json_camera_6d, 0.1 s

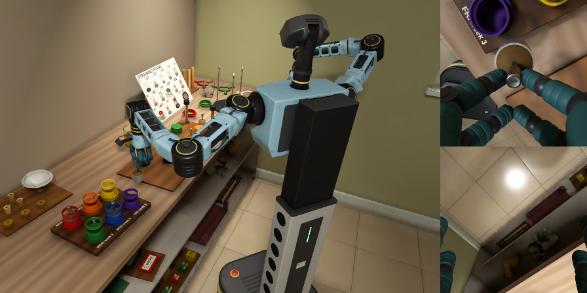R 362 -246 1700, -6 86 51, -90 18 -40, 112, tips 19 -66 131, 19 66 131, -19 66 131, -19 -66 131. L -300 60 1306, -6 85 52, -58 -45 68, 9, tips 19 13 131, 19 -13 131, -19 -7 129, -19 7 129. Base. Camera 927, 6 -86 -51
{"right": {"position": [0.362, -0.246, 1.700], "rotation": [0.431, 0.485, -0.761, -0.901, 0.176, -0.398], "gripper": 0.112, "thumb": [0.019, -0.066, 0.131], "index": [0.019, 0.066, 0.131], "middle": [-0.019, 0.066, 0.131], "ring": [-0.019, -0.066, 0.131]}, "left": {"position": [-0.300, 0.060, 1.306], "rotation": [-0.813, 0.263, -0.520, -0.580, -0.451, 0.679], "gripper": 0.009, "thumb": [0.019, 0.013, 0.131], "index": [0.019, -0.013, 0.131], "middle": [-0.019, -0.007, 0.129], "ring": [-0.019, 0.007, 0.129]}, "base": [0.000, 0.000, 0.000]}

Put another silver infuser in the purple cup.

{"right": {"position": [0.362, -0.246, 1.700], "rotation": [0.431, 0.486, -0.760, -0.901, 0.176, -0.398], "gripper": 0.112, "thumb": [0.019, -0.066, 0.131], "index": [0.019, 0.066, 0.131], "middle": [-0.019, 0.066, 0.131], "ring": [-0.019, -0.066, 0.131]}, "left": {"position": [-0.320, 0.094, 1.267], "rotation": [-0.812, 0.254, -0.526, -0.581, -0.446, 0.681], "gripper": 0.000, "thumb": [0.019, 0.007, 0.129], "index": [0.019, -0.004, 0.128], "middle": [-0.019, -0.004, 0.128], "ring": [-0.019, 0.004, 0.128]}, "base": [0.000, 0.000, 0.000]}
